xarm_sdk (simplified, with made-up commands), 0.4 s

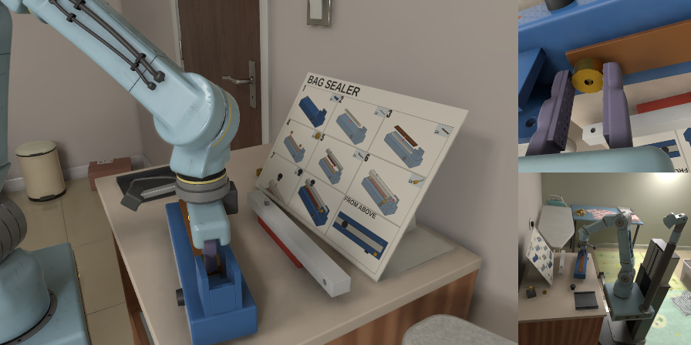R 360 -248 81, -1 1 -100, 25 97 1, 24. Base. Camera 211 -688 398, 43 81 -40, 88 -48 -2
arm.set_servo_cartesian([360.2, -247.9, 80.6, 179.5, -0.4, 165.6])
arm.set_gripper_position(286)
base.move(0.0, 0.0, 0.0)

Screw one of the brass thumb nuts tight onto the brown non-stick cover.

arm.set_servo_cartesian([368.5, -255.5, 79.6, 180.6, -0.5, 116.6])
arm.set_gripper_position(0)
